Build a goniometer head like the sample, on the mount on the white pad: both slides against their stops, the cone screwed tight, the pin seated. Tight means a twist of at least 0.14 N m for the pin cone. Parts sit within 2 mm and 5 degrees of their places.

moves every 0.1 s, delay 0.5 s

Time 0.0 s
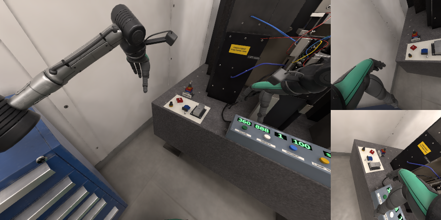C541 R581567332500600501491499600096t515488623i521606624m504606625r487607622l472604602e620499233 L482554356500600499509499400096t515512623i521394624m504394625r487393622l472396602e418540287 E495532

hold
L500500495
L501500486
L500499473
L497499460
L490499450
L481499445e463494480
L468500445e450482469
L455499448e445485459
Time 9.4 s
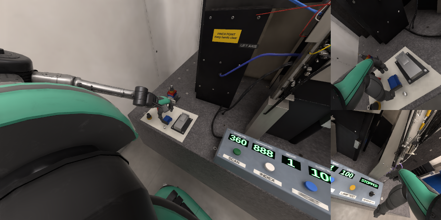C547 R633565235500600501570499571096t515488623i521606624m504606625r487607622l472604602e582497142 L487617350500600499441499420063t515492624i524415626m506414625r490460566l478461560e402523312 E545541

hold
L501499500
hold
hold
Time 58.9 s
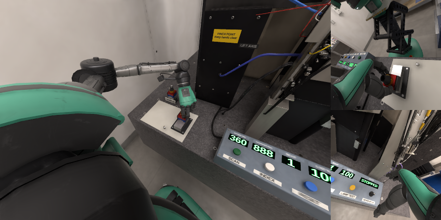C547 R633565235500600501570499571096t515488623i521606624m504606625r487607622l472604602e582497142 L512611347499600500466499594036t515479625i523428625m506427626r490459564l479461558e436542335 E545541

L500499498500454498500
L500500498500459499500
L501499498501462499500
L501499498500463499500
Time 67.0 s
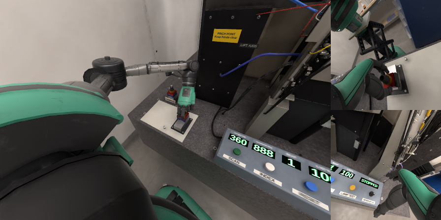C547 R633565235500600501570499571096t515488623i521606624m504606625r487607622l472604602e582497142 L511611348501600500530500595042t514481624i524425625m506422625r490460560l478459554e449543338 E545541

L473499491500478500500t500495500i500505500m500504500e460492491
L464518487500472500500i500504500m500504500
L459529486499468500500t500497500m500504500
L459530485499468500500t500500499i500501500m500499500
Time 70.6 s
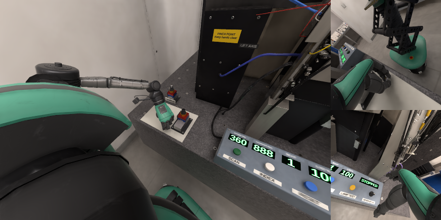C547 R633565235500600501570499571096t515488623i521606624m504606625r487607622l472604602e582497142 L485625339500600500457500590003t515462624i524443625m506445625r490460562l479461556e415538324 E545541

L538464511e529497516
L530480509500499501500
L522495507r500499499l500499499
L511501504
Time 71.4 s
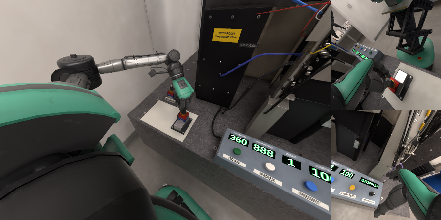C547 R633565235500600501570499571096t515488623i521606624m504606625r487607622l472604602e582497142 L510599346497600500457499590003t515462625i524443625m506445626r490459558l479460552e431537334 E545541

L499501500500500499500
L498502501500500497500
L498503502500500496500
L498504502500500496500
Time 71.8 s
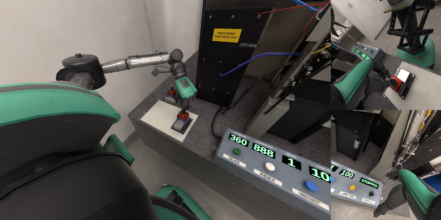C547 R633564235500600501570499571096t515488623i521606624m504606625r487607622l472604602e582497142 L511599347497600500457499590003t515462624i524443625m506445626r490458557l478459551e432538334 E545541

L499504501500500497500
L499504500
L500504500
L500504500
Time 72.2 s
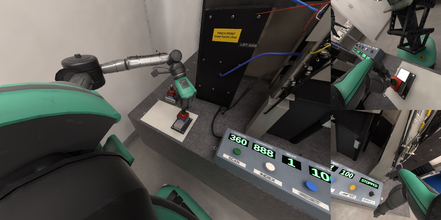C547 R633565235500600501570499571096t515488623i521606624m504606625r487607622l472604602e582497142 L511600347500600500457500590003t515462624i524443625m506445626r490458556l478458551e431538334 E545541

L500504500
L499504500
L499504500
Lt502491497i498506498m500504498r500499499
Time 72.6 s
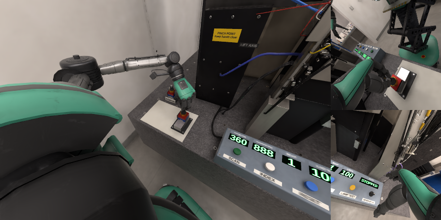C547 R633565235500600501570499571096t515488623i521606624m504606625r487607622l472604602e582497142 L511602347503600500457501590003t515462624i524443625m506445626r490458556l478458551e430538333 E545541

L499500501t502489496i498507497
Li498507498
hold
hold
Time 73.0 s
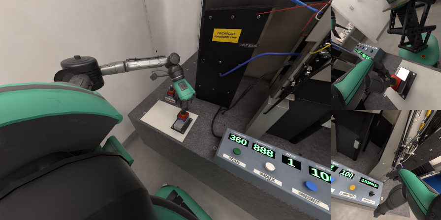C547 R633565235500600501570499571096t515488623i521606624m504606625r487607622l472604602e582497142 L511602347503600500457501590003t515462624i524443625m506445625r490458556l478458551e430538333 E545541

L500500500
hold
Lt501494498i499505498m500503499
Lt500499500i500501500m500501500
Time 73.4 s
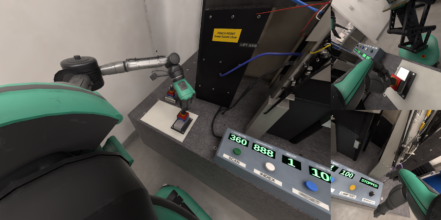C547 R633565235500600501570499571096t515488623i521606624m504606625r487607622l472604602e582497142 L511602347503600500457501590002t515461624i523443625m506445625r490457556l478458551e430538333 E545541

Lt500501500i500499500m500499500
Lt500501500i500498500m500498500
Lt500502500i500497500m500497500
Lt500502500i500497500m500496500
Lt500506500i500494500m500492501r500502502l500501502
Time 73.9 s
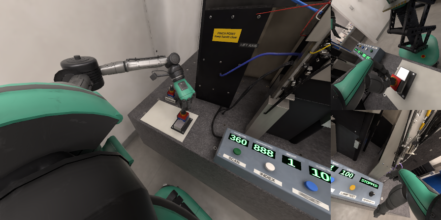C547 R633565235500600501570499571096t515488623i521606624m504606625r487607622l472604602e582497142 L511602347503600500457501590003t515462624i523443626m506445625r490457556l478458551e430538333 E545541

Lt500506500m500491501r500501504l500501503
Li500497500m501491501r500503505l501503504
Lm501496501r500501506l501501505
L499497500t500504500i500498500m501498500r500500504
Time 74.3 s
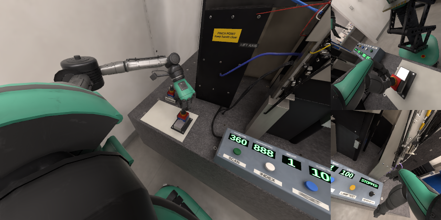C547 R633565235500600501570499571096t515488623i521606624m504606625r487607622l472604602e582497142 L511602347503600500457501590007t515464624i524440626m506444624r490457556l478458551e430538333 E545541

L499491500m500499500r500499504l500500503
L499483501t500504500i500496500m500498500r500500502
L497474502t500508500i500492500m500493500r500500502l500500502
L493469504t500511500i500490500m500490500
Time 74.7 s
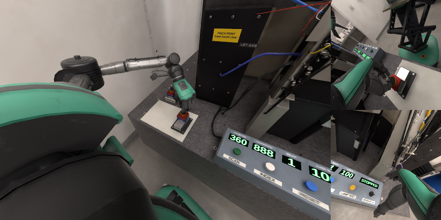C547 R633565235500600501570499571096t515488623i521606624m504606625r487607622l472604602e582497142 L511602347503600500457501590021t515470624i524435626m506434625r490459560l478461554e430538333 E545541

L488468508t500509500r500500501
L486473510
L488480509
L492488505
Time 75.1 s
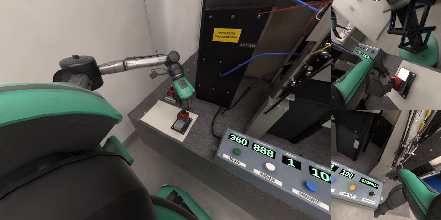C547 R633565235500600501570499571096t515488623i521606624m504606625r487607622l472604602e582497142 L511598348503600500457501590027t515474624i524432626m506432626r490459565l478461558e429537333 E545541

L496495502
hold
hold
hold
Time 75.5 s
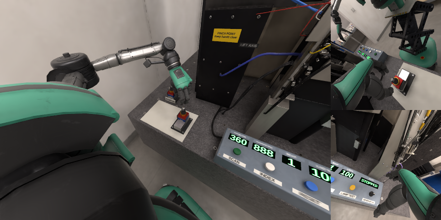C547 R633565235500600501570499571096t515488623i521606624m504606625r487607622l472604602e582497142 L506586351503600500457501590046t515483624i524423626m506423626r490459566l478461559e426535332 E545541

hold
hold
hold
hold
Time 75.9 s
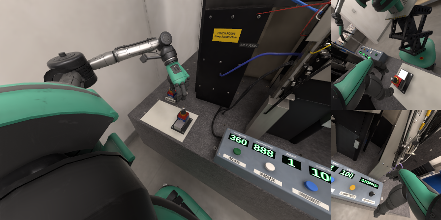C547 R633565235500600501570499571096t515488623i521606624m504606625r487607622l472604602e582497142 L505584352503600500457501590046t515483624i524423626m506422626r490459566l478461559e426535331 E545541

hold
hold
hold
hold
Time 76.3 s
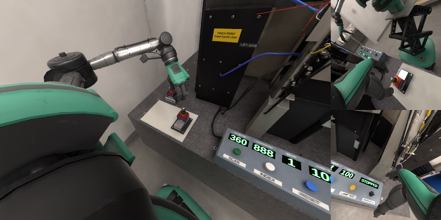C547 R633565235500600501570499571096t515488623i521606624m504606625r487607622l472604602e582497142 L505584352503600500457501590046t515483624i524423626m506422626r490459566l478461559e426535331 E545541

hold
hold
hold
hold
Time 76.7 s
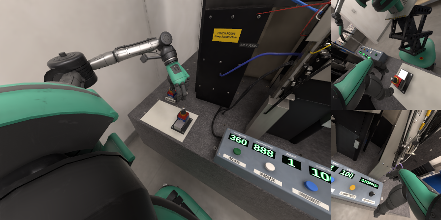C547 R633565235500600501570499571096t515488623i521606624m504606625r487607622l472604602e582497142 L505584352503600500457501590046t515483624i524423626m506422626r490459566l478461559e426535331 E545541

done
